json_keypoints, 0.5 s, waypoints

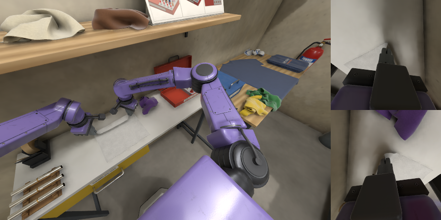R 577 -147 57, 18 0 -98, -81 -56 -15, 2. L 576 65 57, 18 0 -98, 82 -56 15, 2. Base. Head -38 48. Camera 112 -49 557, 53 -41 -74, -62 -79 0
{"right": {"points": [554.7, -147.0, 175.4, 585.7, -140.8, 59.2, 567.5, -153.4, 55.8]}, "left": {"points": [554.5, 64.6, 175.0, 585.1, 58.8, 58.6, 567.3, 71.0, 55.3]}, "base": [0.0, 0.0, 0.000], "head": [-0.665, 0.838]}

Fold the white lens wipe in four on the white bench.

{"right": {"points": [494.4, -149.3, 189.0, 514.0, -143.4, 70.3, 498.3, -156.4, 68.9]}, "left": {"points": [495.4, 57.8, 188.5, 514.3, 52.4, 69.7, 498.7, 65.2, 68.3]}, "base": [-0.1, 0.0, 0.000]}
